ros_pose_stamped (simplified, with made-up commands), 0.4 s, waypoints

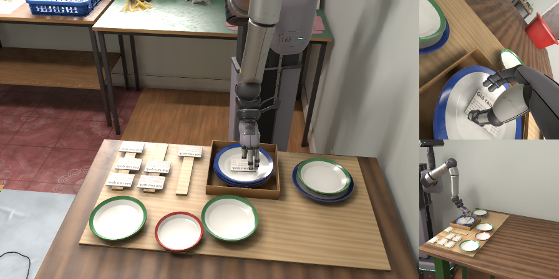R 428 -188 62, 2 8 -100, 97 -24 0, 45, tips 13 10 105, 20 67 105, 5 68 106, -8 34 54. Base. Camera 1228 -450 796, -77 13 -62, 16 99 1
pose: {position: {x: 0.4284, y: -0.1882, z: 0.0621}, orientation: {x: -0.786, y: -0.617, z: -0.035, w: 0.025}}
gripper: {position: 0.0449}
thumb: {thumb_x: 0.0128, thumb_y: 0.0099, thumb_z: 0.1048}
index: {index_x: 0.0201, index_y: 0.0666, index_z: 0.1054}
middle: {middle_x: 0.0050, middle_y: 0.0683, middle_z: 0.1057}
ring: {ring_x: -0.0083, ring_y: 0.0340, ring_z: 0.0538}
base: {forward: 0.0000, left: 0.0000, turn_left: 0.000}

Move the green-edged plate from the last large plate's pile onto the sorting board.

pose: {position: {x: 0.4375, y: -0.1333, z: 0.0851}, orientation: {x: -0.633, y: -0.768, z: -0.085, w: -0.039}}
gripper: {position: 0.0187}
thumb: {thumb_x: 0.0128, thumb_y: 0.0241, thumb_z: 0.1044}
index: {index_x: 0.0202, index_y: 0.0534, index_z: 0.1054}
middle: {middle_x: 0.0050, middle_y: 0.0532, middle_z: 0.1053}
ring: {ring_x: -0.0083, ring_y: 0.0337, ring_z: 0.0559}
